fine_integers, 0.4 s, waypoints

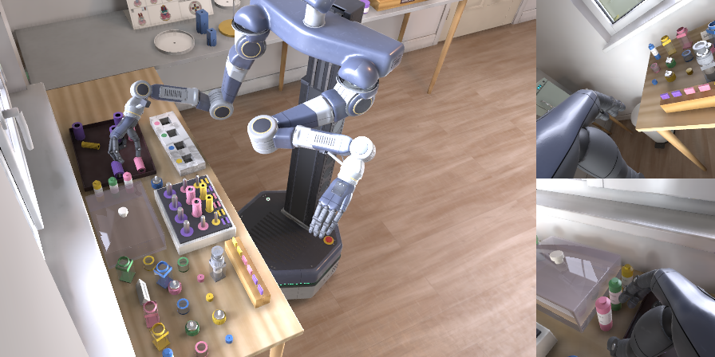R 535 -361 118, 21 54 -82, 96 -29 6, 47, tips 15 16 125, 24 78 126, 6 79 125, -10 40 66, -22 39 59. L 391 350 242, 20 2 -98, -97 -10 -20, 96, tips 15 12 123, 21 -106 124, 4 -106 125, -13 -107 122, -28 -104 102. Base. Camera 1263 762 1442, -55 -39 -74, -64 77 7
53497,-36116,11787,-21719,-16437,-7401,4742,1466,1574,12458,2395,7776,12577,645,7857,12524,-970,4042,6580,-2161,3934,5907,39119,34969,24182,-22142,20002,-2035,9600,1509,1203,12307,2107,-10566,12423,400,-10620,12530,-1251,-10689,12154,-2811,-10438,10221,0,0,0

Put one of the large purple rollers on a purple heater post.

54524,-43323,8540,-22035,-13625,-9020,4787,1479,1525,12482,2392,7782,12574,642,7863,12519,-972,4048,6548,-2136,3932,5844,39117,34950,24187,-22141,20001,-2028,9600,1509,1203,12308,2107,-10566,12423,400,-10620,12530,-1251,-10689,12154,-2811,-10438,10221,2,4,-4
